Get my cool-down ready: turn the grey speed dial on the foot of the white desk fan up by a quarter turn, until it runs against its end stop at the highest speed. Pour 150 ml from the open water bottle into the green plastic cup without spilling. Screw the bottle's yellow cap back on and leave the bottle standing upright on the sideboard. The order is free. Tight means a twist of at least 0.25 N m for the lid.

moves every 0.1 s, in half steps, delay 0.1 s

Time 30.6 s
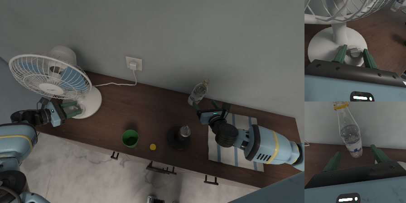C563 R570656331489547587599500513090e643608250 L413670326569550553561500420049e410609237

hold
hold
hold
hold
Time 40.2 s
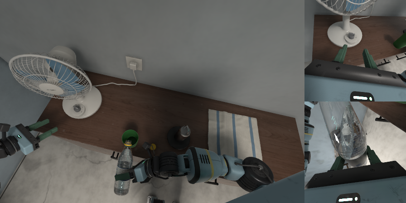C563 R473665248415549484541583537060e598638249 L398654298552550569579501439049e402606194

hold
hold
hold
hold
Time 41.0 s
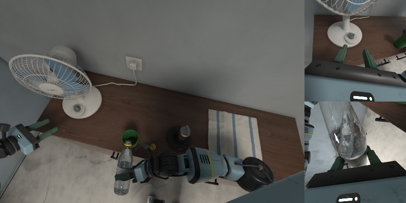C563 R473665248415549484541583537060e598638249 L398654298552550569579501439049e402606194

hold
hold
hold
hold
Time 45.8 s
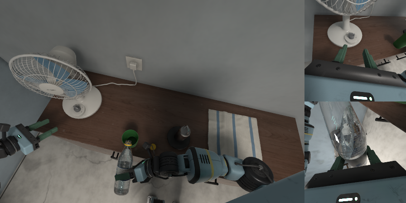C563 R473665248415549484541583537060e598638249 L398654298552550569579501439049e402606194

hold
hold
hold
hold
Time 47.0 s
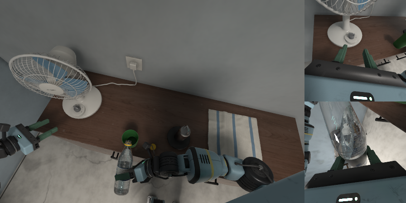C563 R473665248415549484541583537060e598638249 L398654298552550569579501439049e402606194

hold
hold
hold
hold
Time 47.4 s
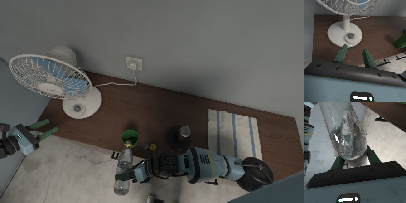C563 R473665248415549484541583537060e598638249 L398654298552550569579501439049e402606194

hold
R498488493486500502500
R496476486471500505500
R496468486465500506500
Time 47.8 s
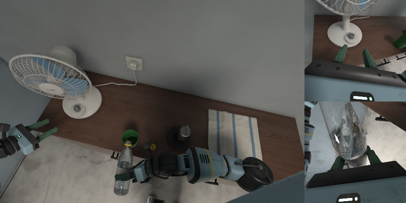C563 R473664248414548482541585533060e597639249 L398654298552550569579501439049e402606194

R497466488466500504500
R498468493471500505500
R498474496476500504500
R500480497482500504500
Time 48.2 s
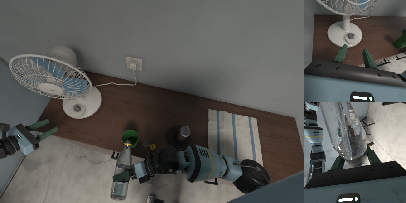C563 R472658246413541472539591514060e596642247 L398654298552550569579501439049e402606194

R500482497488500503500
R501488498490500503500
R500490500492500501500
hold
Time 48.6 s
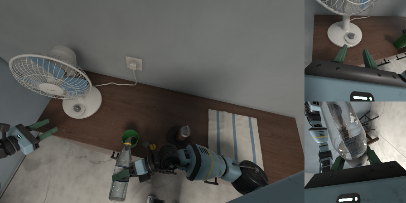C563 R472654245412534466536593501060e596644246 L398654298552550569579501439049e402606194

R500496500
hold
hold
hold
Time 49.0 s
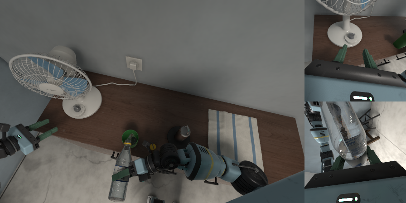C563 R472653245412534466536593499060e596644246 L398654298552550569579501439049e402606194

hold
hold
hold
hold
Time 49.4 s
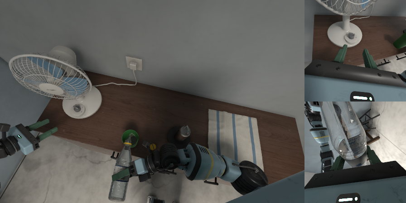C563 R472653245412534466536593500060e596644246 L398654298552550569579501439049e402606194

hold
hold
hold
hold
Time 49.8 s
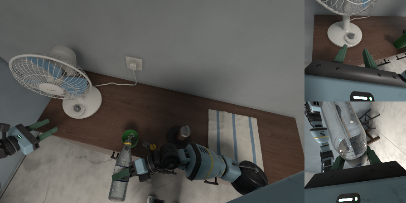C563 R472653245412534466536593500060e596644246 L398654298552550569579501439049e402606194

hold
hold
hold
hold
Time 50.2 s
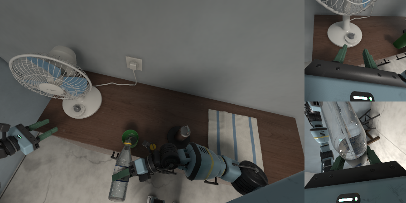C563 R472653245412534466536593500060e596644246 L398654298552550569579501439049e402606194

hold
hold
hold
hold
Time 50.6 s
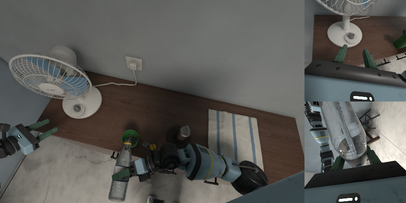C563 R472653245412534466536593500060e596644246 L398654298552550569579501439049e402606194

hold
hold
hold
hold
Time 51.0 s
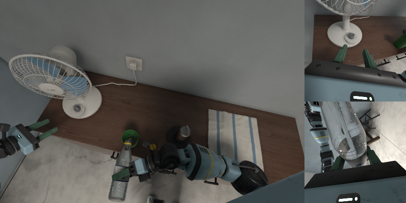C563 R472653245412534466536593500060e596644246 L398654298552550569579501439049e402606194

hold
hold
hold
hold
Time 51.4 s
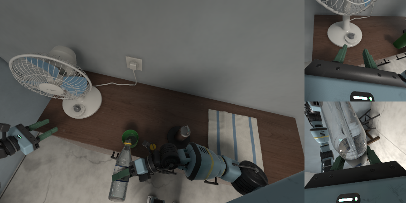C563 R472653245412534466536593500060e596644246 L398654298552550569579501439049e402606194

hold
hold
hold
hold
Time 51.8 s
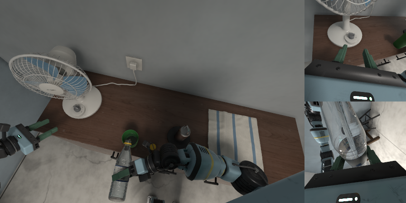C563 R472653245412534466536593500060e596644246 L398654298552550569579501439049e402606194

hold
hold
hold
R500502500503500500500
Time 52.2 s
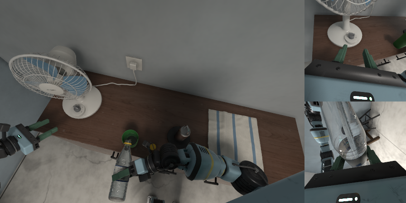C563 R472653245412534466536593500060e596644246 L398654298552550569579501439049e402606194

R502516501516500500500
R502530504528500497500
R502538507535500494500
R503536510538500494500e504474514
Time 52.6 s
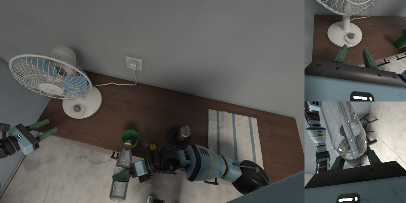C563 R472657246413538470537592510060e596643247 L398654298552550569579501439049e402606194

R506530512538500494500e508470516
R513520513538500494500
R545498508538500494500
R579478504537500496500
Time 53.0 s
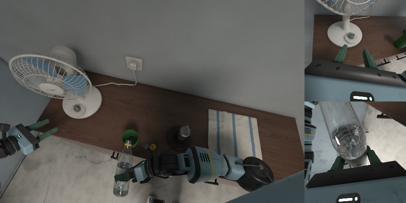C563 R474664248415549483541584535060e598637250 L398654298552550569579501439049e402606194

R597472503535500494500
R599478507536500493500
R598482511536500493500
R599488517535500494500
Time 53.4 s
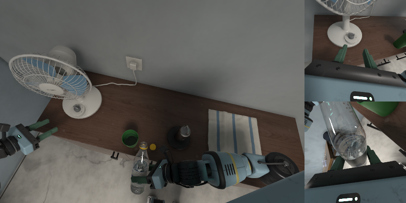C563 R490659249416555496544571554060e616629254 L398654298552550569579501439049e402606194

R599490520535502494500
R601492521538502494500
R599494522538500494500
R599496527536500493500
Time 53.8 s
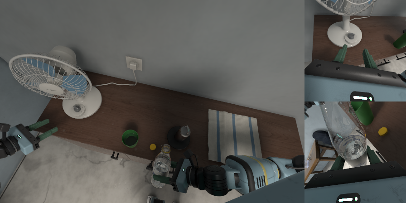C563 R514657253419557515548549573060e636626250 L398654298553550569579501439049e402606194

R597496528536502493500
R598496531536502493500
R596498533536502493500
R594500536535500494500
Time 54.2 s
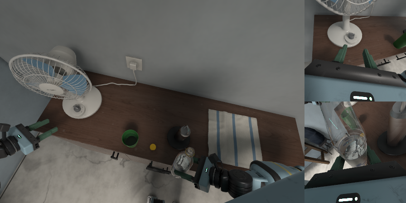C563 R532656258422555529550528582060e656623241 L398654298553550569579501439049e402606194

R586508533532500495500
R575514528527500495500e556516432
R559524521517502498500
R543530516
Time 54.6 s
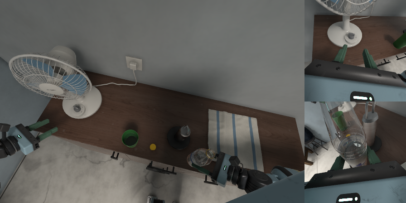C563 R554658266424548544551502586060e671623226 L398654298553550569579501439049e402606194

R527530508500500500500e513516474
R512522504e505518484
R504512501
hold
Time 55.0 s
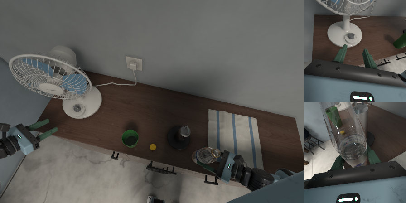C563 R560663269424547545551500586060e675627220 L398654298552550569579501439049e402606194

hold
hold
hold
hold
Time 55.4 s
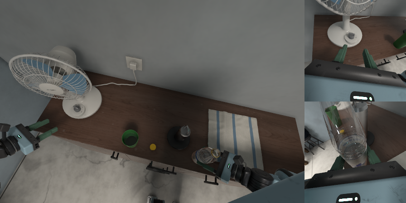C563 R560664268424547545551500586060e675627219 L398654298552550569579501439049e402606194

hold
hold
hold
hold
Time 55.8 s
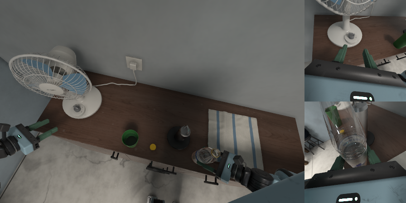C563 R560664268424547545551500586060e675627219 L398654298552550569579501439049e402606194

hold
hold
hold
hold
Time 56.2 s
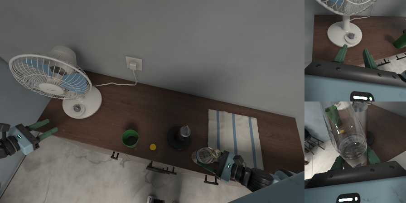C563 R560664268424547545551500586060e675627219 L398654298552550569579501439049e402606194

hold
hold
hold
hold
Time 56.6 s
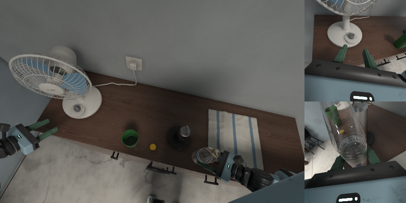C563 R560664268424547545551500586060e675627219 L398654298552550569579501439049e402606194

hold
hold
hold
hold
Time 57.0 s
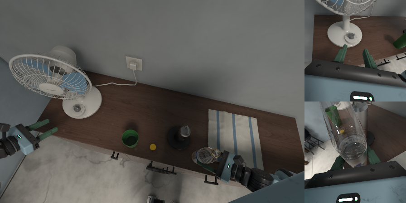C563 R560664268424547545551500586060e675627219 L398654298552550569579501439049e402606194

hold
hold
hold
hold
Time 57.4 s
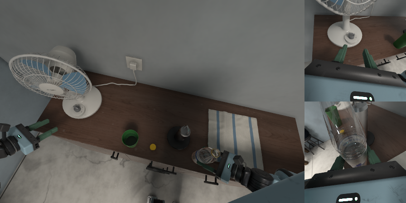C563 R560664268424547545551500586060e675627219 L398654298552550569579501439049e402606194

hold
hold
hold
hold
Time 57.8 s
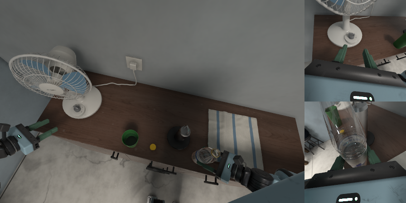C563 R560664268424547545551500586060e675627219 L398654298552550569579501439049e402606194

hold
hold
hold
R500502500
